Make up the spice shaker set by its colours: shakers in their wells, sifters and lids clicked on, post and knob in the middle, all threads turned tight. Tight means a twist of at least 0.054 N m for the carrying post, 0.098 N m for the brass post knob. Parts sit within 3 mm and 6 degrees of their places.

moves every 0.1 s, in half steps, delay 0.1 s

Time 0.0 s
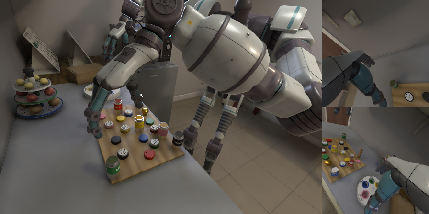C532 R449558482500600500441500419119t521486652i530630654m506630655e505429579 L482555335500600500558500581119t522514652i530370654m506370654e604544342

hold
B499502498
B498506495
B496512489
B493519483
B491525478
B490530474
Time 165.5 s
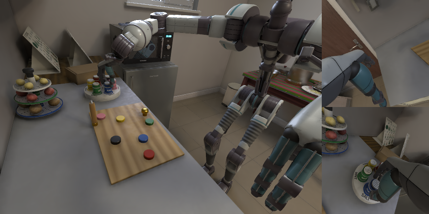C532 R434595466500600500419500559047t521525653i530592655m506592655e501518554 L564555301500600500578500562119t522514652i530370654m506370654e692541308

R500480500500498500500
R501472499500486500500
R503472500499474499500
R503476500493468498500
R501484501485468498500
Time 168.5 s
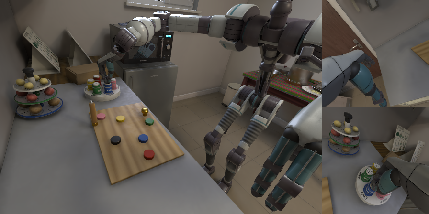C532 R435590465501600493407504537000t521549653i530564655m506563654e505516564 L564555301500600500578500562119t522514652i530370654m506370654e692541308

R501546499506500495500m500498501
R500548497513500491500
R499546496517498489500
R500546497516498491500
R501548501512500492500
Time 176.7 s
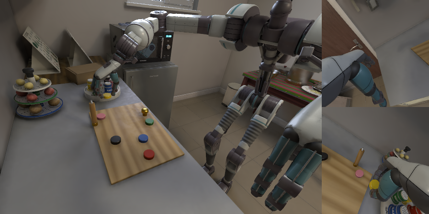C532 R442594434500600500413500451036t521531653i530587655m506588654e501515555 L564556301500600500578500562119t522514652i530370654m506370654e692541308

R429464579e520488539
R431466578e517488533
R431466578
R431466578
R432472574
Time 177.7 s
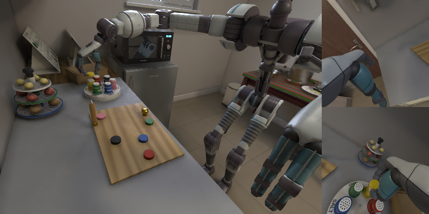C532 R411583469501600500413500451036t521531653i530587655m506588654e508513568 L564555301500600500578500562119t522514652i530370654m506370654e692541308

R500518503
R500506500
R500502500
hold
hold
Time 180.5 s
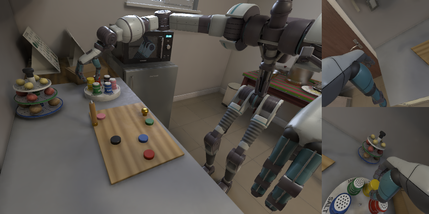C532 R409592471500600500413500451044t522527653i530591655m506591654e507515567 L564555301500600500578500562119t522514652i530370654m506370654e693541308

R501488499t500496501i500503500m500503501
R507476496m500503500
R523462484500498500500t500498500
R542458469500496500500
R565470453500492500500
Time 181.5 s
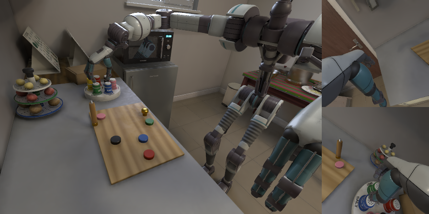C532 R431586456499600500417499445052t521522653i530595655m506595654e509513570 L564556301501600500578499562119t522514652i530370654m506370654e692542308

R593520436500490497500e489504483
R593518436500488500500
R592518434500488500500
R591518437499490499500
R591520437499490499500
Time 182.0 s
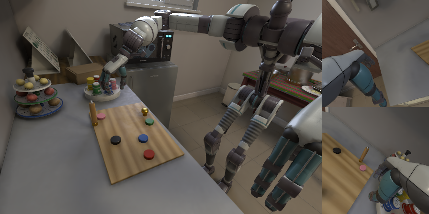C532 R454590440499600500422500437053t521522653i530595655m506595654e506514566 L564555301500600500578500562119t522514652i530370654m506370654e692541308

R591518437499490499500e480504461
R590518435501490499500
R592516434500488500500
R593520436500488500500
R590520438499490499500e478514444
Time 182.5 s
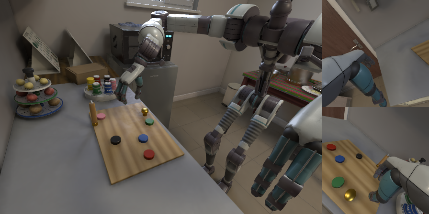C532 R477595424500600500428500430053t521522653i530595655m506595654e501517556 L564555301501600500578500562119t522514652i530370654m506370654e692541308

R584522441500490497500e478514441
R577526445500492500500e480516440
R561532457500494500500
R544536470500496500500
R522530485
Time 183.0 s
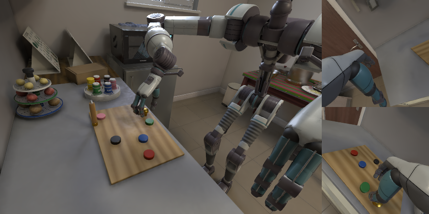C532 R496600411500600500433500426053t521522653i530595655m506595654e496521542 L564555301501600500578500562119t522514652i530370654m506370654e692541308

R510520493
R501510499
hold
R500502500
hold
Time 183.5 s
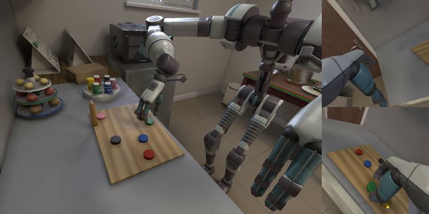C532 R500606408500600500434500425053t521522653i530595655m506595654e496524539 L564555301500600500578500562119t522514652i530370654m506370654e692541308

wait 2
R500506500
R500514500t500503500i500498500m500499500
R500524500t500501500i500499500m500499500
R500528500t500505500i500497500
R500526500t500502500i500498500m500499500
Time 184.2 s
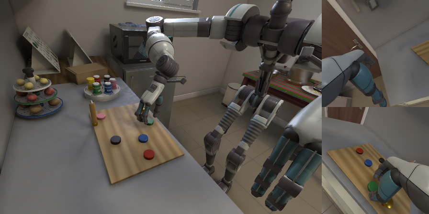C532 R500608408500600500434500425050t521523653i530593655m506594654e496526538 L564555301500600500578500562119t522514652i530370654m506370654e692541308

R500518500t500501500i500499500m500500501
R500508500t500503499i500497499m500498500
hold
Ri500498500
hold
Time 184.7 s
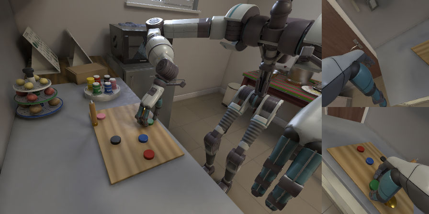C532 R501612408500600500434500425045t521526653i530590654m506593655e496527538 L564555301500600500578500562119t522514652i530370654m506370654e692541308

hold
Rt500502500
R499502501m500499500
hold
Rt500502500i500499500
R500502500m500499500
Re497490497
Rt500502500i500499500
Rm500499500
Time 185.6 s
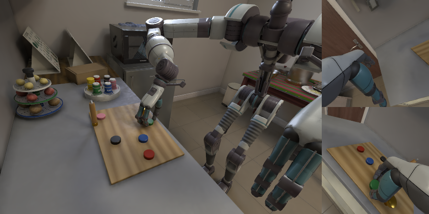C532 R500612408500600500434500425040t522529653i530588654m506590654e496527538 L564555301500600500578500562119t522514652i530370654m506370654e692541308

hold
R500500500t500502500i500498500
hold
R500498500m500499500
Rt500502500i500498500
hold
Rm500499500
Rt500503499i500497499
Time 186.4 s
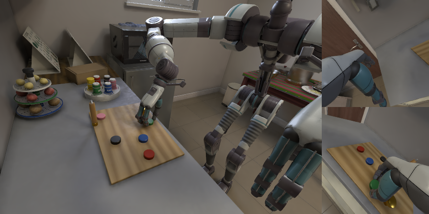C532 R501612408500600500434500425037t521530653i530588655m506589654e496526538 L564555301500600500578500562119t522514652i530370654m506370654e692541308

hold
R500496500
R500490500
R499478501
R496468504
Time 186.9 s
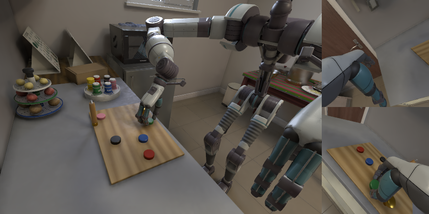C532 R500610408500600500434500425037t521530653i530587654m506588654e496526538 L564555301500600500578500562119t522514652i530370654m506370654e692541308

R480448513
R459434527
R433438546
R414454558e522466567
R404470564e524470567
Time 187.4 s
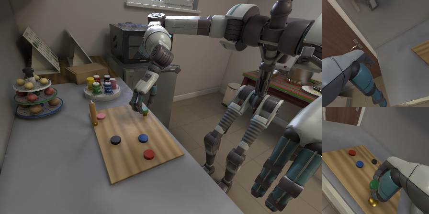C532 R491597414500600500434500425037t521530653i530587654m506588654e497520546 L564555301500600500578500562119t522514652i530370654m506370654e692541308

R400476566e526476563
R401480567e526484558
R401482567e524488549
R401480567e522488545
R400478566
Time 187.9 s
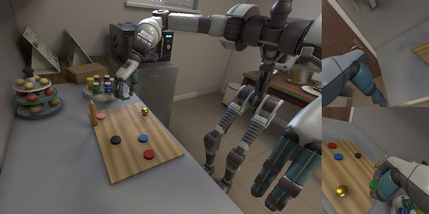C532 R466591431500600500434500424037t521530653i530587654m506588654e504514561 L564556301500600500578500562119t522514652i530370654m506370654e692541308

R401480567
R401482567
R401482567
R401482567e507492510
R404484564e504490507
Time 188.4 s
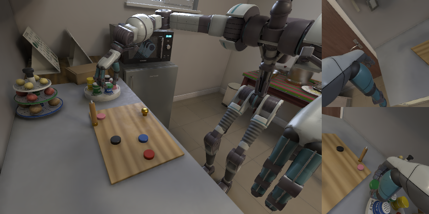C532 R441587448500600500435500424037t521530653i530587654m506588654e508513569 L564555301500600500578500562119t522514652i530370654m506370654e692541308

R410488559
R426502550
R441504539
R465516524
R484518512
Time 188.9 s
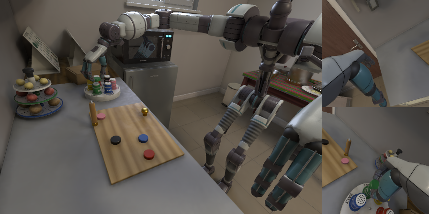C532 R421586461501600500434500424037t521530653i530587654m506588654e508512569 L564555301500600500578500562119t522514652i530370654m506370654e692541308

R496512501
hold
hold
R500500500
hold
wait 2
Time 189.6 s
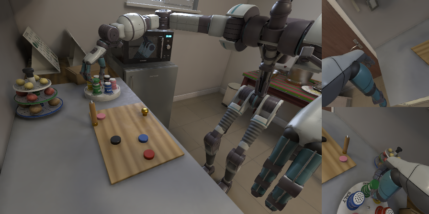C532 R420588461500600500434500425037t521530653i530587654m506588654e508513568 L564555301500600500578500562119t522514652i530370654m506370654e692541308

R500506500
R500512500
R499518501t501503500
R499520501
R501516501
R500510500
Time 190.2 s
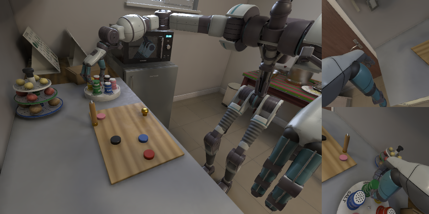C532 R420591462500600500434500425037t521530653i530587654m506588654e507514568 L564555301500600500578500562119t522514652i530370654m506370654e692541308

R500504500
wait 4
Rt501502500i500498500
Rt500501500i500499500
Rt500499500i500501500
Rm500501500
Rt500499500i500501500m500502500
Rt500499500i500501500m500502500
Rt500497500i500503500m500503500
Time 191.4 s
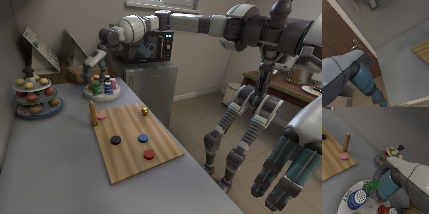C532 R420592462500600500434500425039t522529653i530588654m506589654e507515568 L564555301500600500578500562119t522514652i530370654m506370654e692541308

Rt500497500m500502500
Rt500496500
hold
R500498500t500497500i500501500m500501500
R502490496t500496500i500503500m500503500
R505480487500502500500
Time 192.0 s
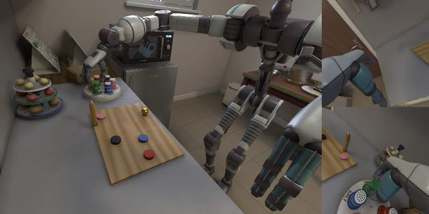C532 R420592462500600500434500425047t521525653i530591654m506592654e507515568 L564555301500600500578500562119t522514652i530370654m506370654e692541308

R514478462500512500500e492488486
R526486437500524500500e485488475
R534504416500534500500e476494457
R539522409500538500500e471506445
R538522402500538500500e467506432
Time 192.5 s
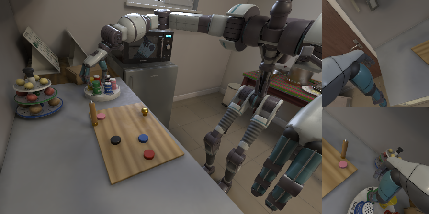C532 R425590451500600500424500435052t521522653i530594654m506594654e505513563 L565556301501600500578499562119t522514652i530370654m506370654e692541308

R540532405500538500500e466512425
R539530404501540501500e466514417
R539530407501540501500e467516408
R537532408500538500500e470518403
R534534414500534500500e475522406
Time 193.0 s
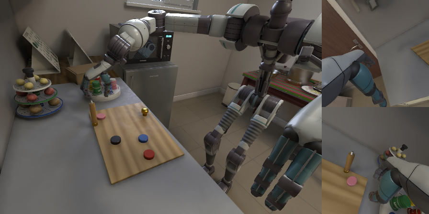C532 R434596427500600500407500464052t521521653i530594654m506594654e496516544 L564555301501600500578500562119t522514652i530370654m506370654e692541308

R528532430500526500500e482518419
R523536448501518501500
R511526471
R506520486
R501512499
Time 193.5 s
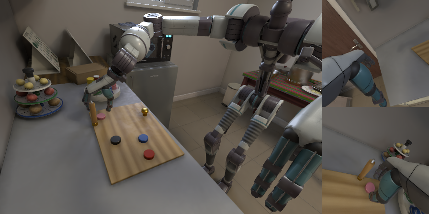C532 R441604411500600500401500484052t521521653i530594654m506594654e492520525 L564556301501600500578500562119t522514652i530370654m506370654e692541308

hold
hold
R500500500
hold
hold
R500506500
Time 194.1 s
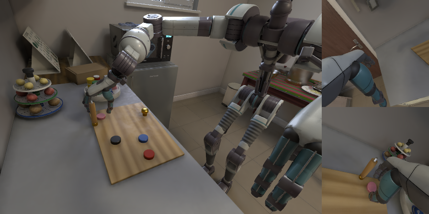C532 R441606411500600500401500484052t521521653i530594654m506594654e492521525 L564555301500600500578500562119t522514652i530370654m506370654e692541308

R500514497t500503500i499499500m500499500
R500526497t500502500i499500500m500500501
R500530497t500504500i500498500m500499500
R500528500t500501500i500499500m500499500
R500518500i501500500
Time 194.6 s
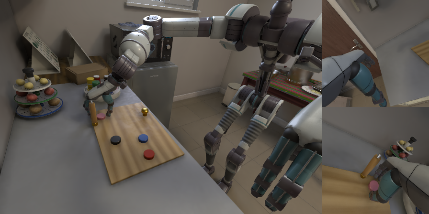C532 R441611410500600500401500484048t521525653i530593654m506594655e492523524 L564555301500600500578500562119t522514652i530370654m506370654e692541308

R500508500t500503500i500498500m500498500
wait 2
Rt500503500i500499500m500499500
Ri500499500m500499500
R500504500m500499500
R500502500t501504500i500499500m500499500
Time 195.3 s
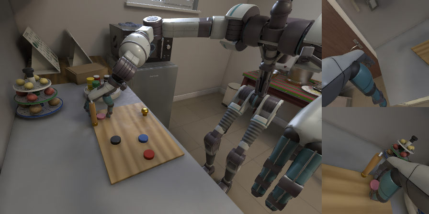C532 R441612410500600500401500484044t521526653i530590654m506591654e492524523 L564555301500600500578500562119t522514652i530370654m506370654e692541308

Ri500499500m500499500
Ri500498500m500498500
Rt500503500
Rt500503499i500498500m500498500
Rt500503499
hold
R500500500t500502500i500499500m500499500e499492499
hold
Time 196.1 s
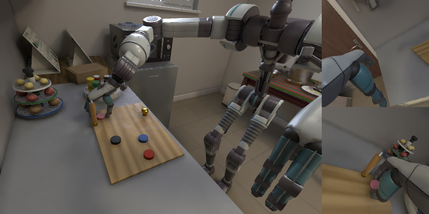C532 R441612410500600500401500484038t521530653i530588654m506588654e492524523 L564555301500600500578500562119t522514652i530370654m506370654e692541308

R500498500
Rt500502500i500498500
Rm500499500
Rt500503500
Ri500498500
